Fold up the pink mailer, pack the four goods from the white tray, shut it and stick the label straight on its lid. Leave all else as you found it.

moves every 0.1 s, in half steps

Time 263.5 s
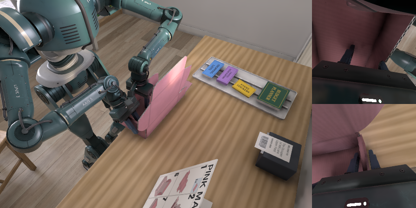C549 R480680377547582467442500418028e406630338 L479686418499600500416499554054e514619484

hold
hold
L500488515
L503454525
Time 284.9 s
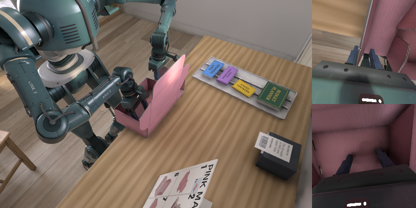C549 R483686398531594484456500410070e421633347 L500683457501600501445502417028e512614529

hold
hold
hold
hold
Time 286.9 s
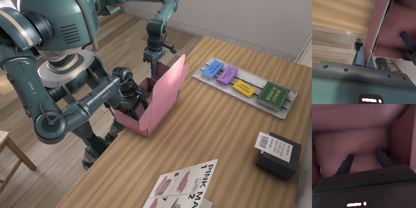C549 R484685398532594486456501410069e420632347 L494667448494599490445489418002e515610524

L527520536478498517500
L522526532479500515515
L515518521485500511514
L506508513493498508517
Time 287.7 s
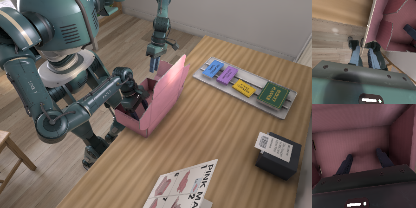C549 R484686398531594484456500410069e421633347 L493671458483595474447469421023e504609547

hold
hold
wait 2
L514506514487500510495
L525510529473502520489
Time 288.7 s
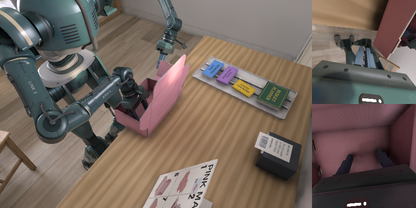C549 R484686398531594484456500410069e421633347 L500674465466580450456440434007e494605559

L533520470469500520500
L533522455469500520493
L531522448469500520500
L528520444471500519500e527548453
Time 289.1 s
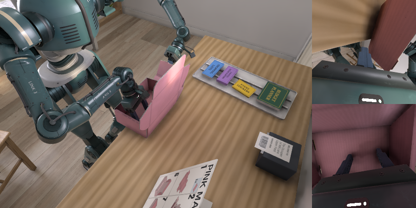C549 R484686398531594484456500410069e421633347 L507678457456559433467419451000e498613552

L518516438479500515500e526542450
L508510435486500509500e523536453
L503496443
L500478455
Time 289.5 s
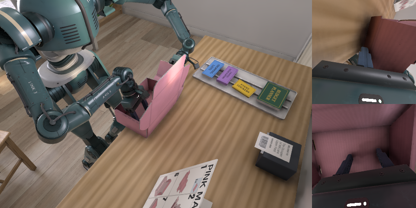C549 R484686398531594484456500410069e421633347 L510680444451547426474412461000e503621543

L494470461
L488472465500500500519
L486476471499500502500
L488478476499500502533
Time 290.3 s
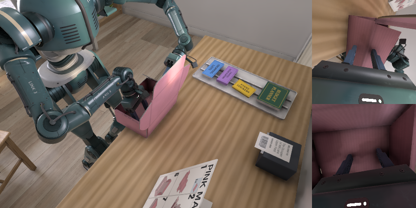C549 R484686398531594484456500410069e421633347 L504669431453553429470415457047e507617538

L498488471516498474500
L509492476512496468500e518464481
L514500482513496466500
L515504484514496465500
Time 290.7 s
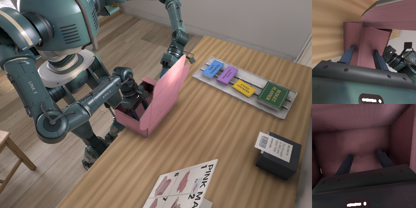C549 R484686398531594484456500410069e421633347 L504667426469569435453429447055e511610534

L515510484514494465500
L515512484513492466500
L512514485513492466500
L511514487515490467500
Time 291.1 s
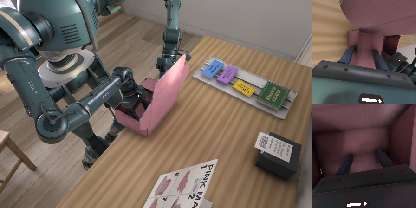C549 R484686398531594484456500410069e421633347 L506668424492581442440449438055e514606528

L513514488515488467500
L513514488512488468500
L511514489514486469500
L509514493515484472500
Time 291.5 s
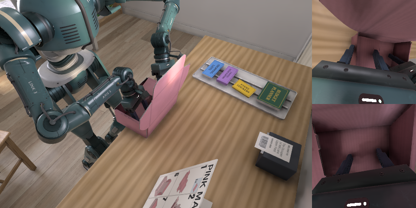C549 R484686398531594484456500410069e421633347 L508671422517585451436472428055e517607520

L509516493513486473500
L510518495513486473495
L510524497515484474500
L509530499516484476487e501518438
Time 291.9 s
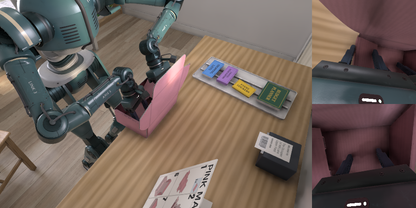C549 R484686398531594484456500410069e421633347 L510673421540583462441492420050e518610508

L508536501510490485500e498518461
L504536501503498497490e497516490
L506530507501500503485e497512507
L505522508501500503490e498506510
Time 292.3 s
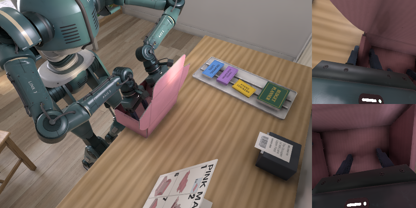C549 R484686398531594484456500410069e421633347 L512678423548582468445500417028e518612505

L505516508505498498490
L507512509510496495490
L508510507510496497490
L508510507510496497490
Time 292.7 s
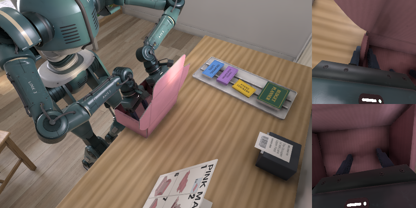C549 R484686398531594484456500410069e421633347 L512678424549581468445501417020e518612505

L506512507510496497490
L507514509512494496491
L509514510515494495492
L507516509515494495493
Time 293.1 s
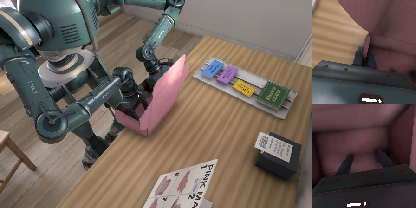C549 R484686398531594484456500410069e421633347 L513678425551581471446504416011e518612505

L503516503510496497494
L502524501506498502494
L502534501502498501496
L504536500498496489500
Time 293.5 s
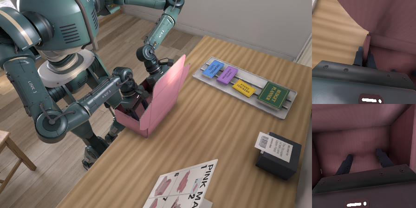C549 R484686398532594484456500410069e421633347 L513679425550580468444502417010e518613506

L506536500494496478507
L506536500497494481500
L504534501
hold
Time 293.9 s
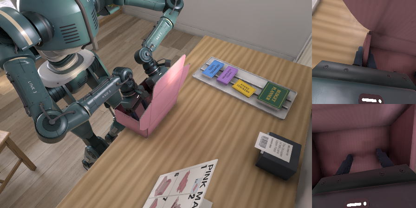C549 R484686398532594484456500410069e421633347 L514680424556575464444502417010e517615507

hold
hold
hold
hold
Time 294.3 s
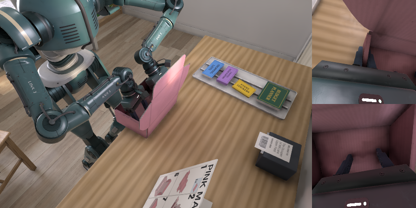C549 R484686398532594484456500410069e421633347 L514680424556574464444502417010e517615507

hold
hold
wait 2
L502534501502496494514
L502524501503496499503e499508487
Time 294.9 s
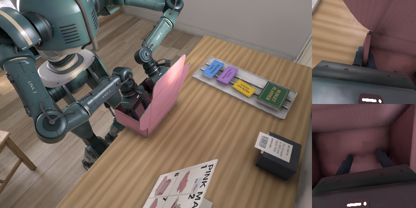C549 R484686398532594484456500410069e421633347 L513680424556575464444502417015e517615507

L500516500501498503510e500500494
L500508496502498505500
L498502495504498506515
L497496492503500508500
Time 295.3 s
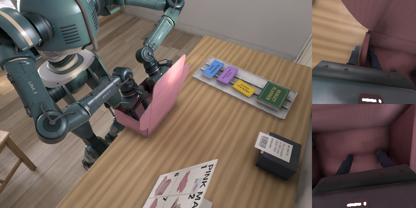C549 R484686398531594484456500410069e421633347 L512680424551579467445500417028e517613506

L497494492505500508500
hold
L501500498501500503500
hold
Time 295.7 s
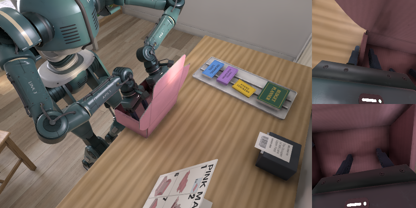C549 R484686398531594484456500410069e421633347 L512679423548582468444500417028e518612505

hold
R500484494 L506512502500500500485
R498440493e507470488 L508520507500500500472
R498406493e509456482 L506512507
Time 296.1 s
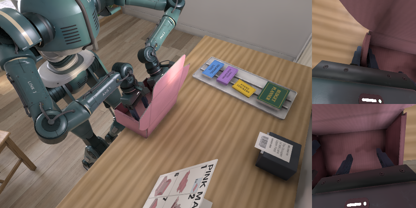C549 R484677397531594485456500410070e421630346 L513681424548582468444500417013e518613506

R488406487500502500500e504456480
R470432461501502503500 L500502500
R455456435502504505500
R444468424504504506500
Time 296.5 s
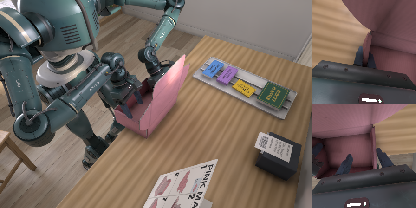C549 R476662387528595486454500411070e416621339 L513681424547582468444500417009e517613507

R442472424503504508500 L499498497
R443474422503504508500 L501478487500504500500
R444474422503504508500 L505460472500508500500
R443474422503504508500 L506470451500512500500
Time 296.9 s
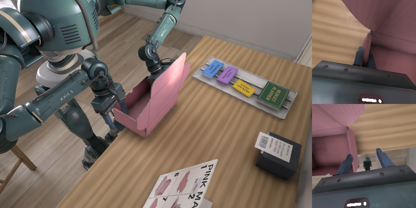C549 R463656369523597488451500413070e396615330 L514676420546582466441500419009e518611505

R443474422502506505500 L509490433500518500500e502488456
R444474422502506505500 L510496425498520499500e501486449
R447474428503504508500 L510498425497522501500e499492454
R468484455 L510500425499522502500
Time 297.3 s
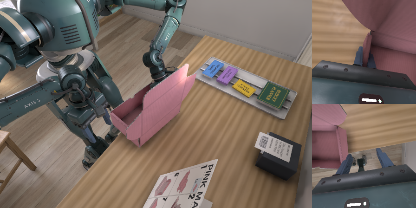C549 R451650353518598490448500414070e375607328 L516675403540582460429500430009e518608495

L509500426500520500500
L509500426498520499500
R500502500 L509500426497522501500
L509500426499522502500
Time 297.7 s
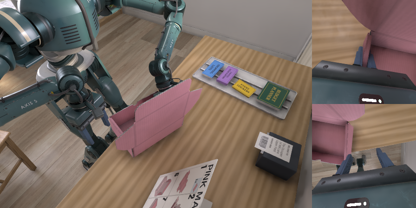C549 R451650353518598489449500414070e373607328 L518675387533582453418500442009e516608484

L509500426500520500500e485492445
L509506426498520499500
L509516433498520499500
L505528461500512500500
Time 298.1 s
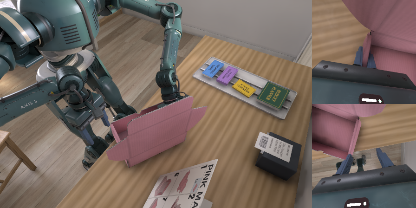C549 R451650352518598489448500414070e373607328 L520678371526582449411501455009e512609472

L500534489499504502514
L499524502499500502506
hold
hold
L500502500500500500515
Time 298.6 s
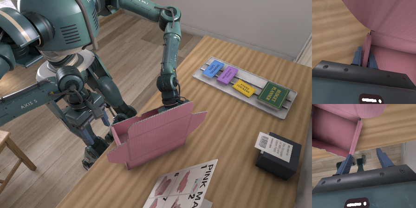C549 R451650353518598489448500414070e373607328 L520682371525582449410500455015e511612470

hold
hold
hold
L499494502
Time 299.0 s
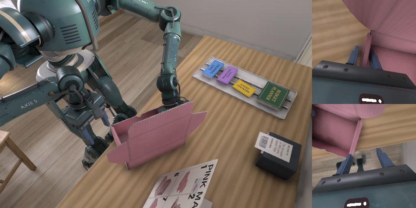C549 R451650353518598489448500414070e373607328 L520682371525582449410500456030e511612470

L496458511
L492418520500500500506e521450530
L492408538502500501500e523440539
L494420554506502502511e523446552
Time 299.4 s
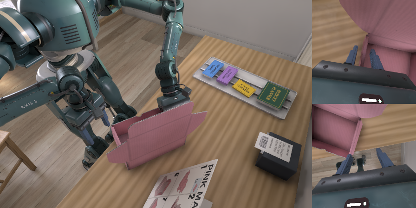C549 R451650353518598489448500414070e373607328 L518667376525582449410500456036e515603476

L502452578509504504500e522458569
L509478598513506505509
L512490608515508506500
L512492608515508506510
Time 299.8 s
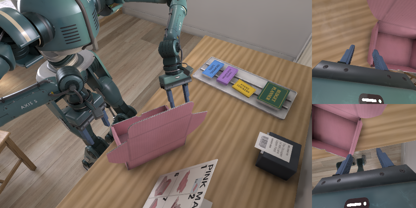C549 R451650353518598490448500414070e373607328 L520660396521587455408501460053e519596494

L510492607515506506500
L512490608515506506510e497480589
L511492609514508508500e491482589
L511492609514508508509e485482589
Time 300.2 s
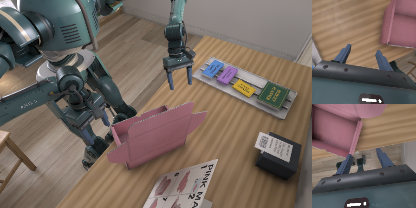C549 R451650353518598489449500414070e373606328 L522658419515592463406501465072e518592514

Re500500500 L511492609517506507500
L512490608517506507509
L511490609515508506500
L509492602513508505500
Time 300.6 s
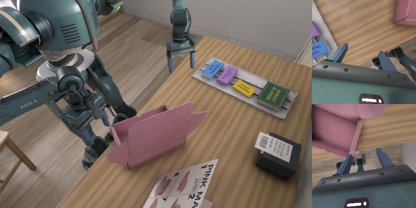C549 R451650353518598489449500414070e373606328 L525656444509596473405500470090e513590532

L506494562509504504500
L503500520
hold
hold
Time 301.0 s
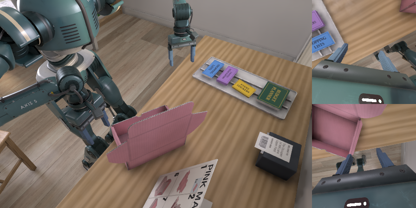C549 R451650352518598489448500414070e373606328 L526655451507597477404500472090e510590538

hold
L500500500
L500498500
R499500502 L499498502
hold
